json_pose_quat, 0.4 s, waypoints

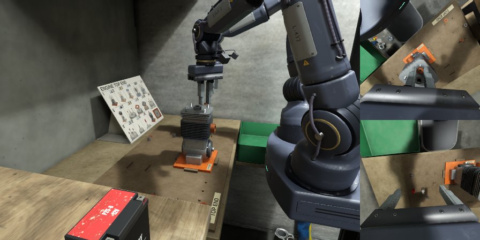R 409 -293 1051, 0 1 -100, -1 100 1, 102. L 394 -19 1058, 0 0 -100, 70 71 0, 18. Base. Camera 242 742 1242, 29 -91 -31, -95 -30 -1
{"right": {"position": [0.409, -0.293, 1.051], "rotation": [0.000, 0.004, -1.000, -0.003], "gripper": 0.102}, "left": {"position": [0.394, -0.019, 1.058], "rotation": [0.000, 0.380, 0.925, 0.002], "gripper": 0.018}, "base": [0.000, 0.000, 0.000]}

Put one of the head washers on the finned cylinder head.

{"left": {"position": [0.394, -0.018, 1.052], "rotation": [0.002, 0.380, 0.925, 0.001], "gripper": 0.016}}
